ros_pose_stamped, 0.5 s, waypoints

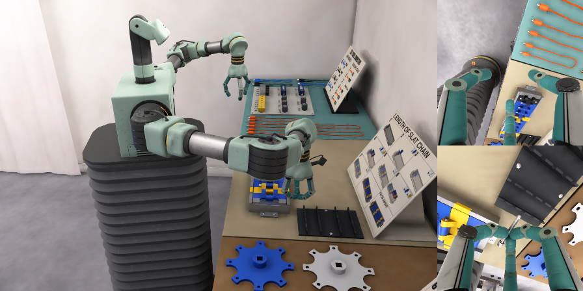R 493 -202 79, 1 0 -100, -22 -98 0, 3, tips 0 -12 133, 6 5 133, -7 5 133. L 388 464 214, 0 0 -100, 83 56 0, 72, tips 0 44 146, 38 -22 147, -38 -22 146. Base. Camera 173 -1205 807, 6 89 -45, 100 -9 -4
right_pose: {position: {x: 0.4932, y: -0.2015, z: 0.0790}, orientation: {x: 0.994, y: -0.109, z: 0.003, w: 0.001}}
right_gripper: {position: 0.0026}
right_thumb: {thumb_x: 0.0000, thumb_y: -0.0118, thumb_z: 0.1326}
right_index: {index_x: 0.0060, index_y: 0.0047, index_z: 0.1335}
right_middle: {middle_x: -0.0067, middle_y: 0.0051, middle_z: 0.1329}
left_pose: {position: {x: 0.3880, y: 0.4638, z: 0.2137}, orientation: {x: -0.467, y: -0.884, z: 0.001, w: 0.002}}
left_gripper: {position: 0.0721}
left_thumb: {thumb_x: 0.0000, thumb_y: 0.0439, thumb_z: 0.1461}
left_index: {index_x: 0.0385, index_y: -0.0224, index_z: 0.1468}
left_middle: {middle_x: -0.0378, middle_y: -0.0219, middle_z: 0.1462}
base: {forward: 0.0000, left: 0.0000, turn_left: 0.000}

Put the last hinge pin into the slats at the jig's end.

right_pose: {position: {x: 0.3653, y: -0.0990, z: 0.0713}, orientation: {x: 0.994, y: -0.109, z: -0.001, w: -0.001}}
right_gripper: {position: 0.0000}
right_thumb: {thumb_x: 0.0000, thumb_y: -0.0084, thumb_z: 0.1306}
right_index: {index_x: 0.0016, index_y: 0.0007, index_z: 0.1295}
right_middle: {middle_x: -0.0032, middle_y: 0.0016, middle_z: 0.1295}
left_pose: {position: {x: 0.3878, y: 0.4638, z: 0.2134}, orientation: {x: -0.467, y: -0.884, z: 0.001, w: 0.002}}
left_gripper: {position: 0.0725}
left_thumb: {thumb_x: 0.0000, thumb_y: 0.0441, thumb_z: 0.1462}
left_index: {index_x: 0.0382, index_y: -0.0224, index_z: 0.1468}
left_middle: {middle_x: -0.0373, middle_y: -0.0216, middle_z: 0.1462}
base: {forward: 0.0000, left: -0.0001, turn_left: 0.000}
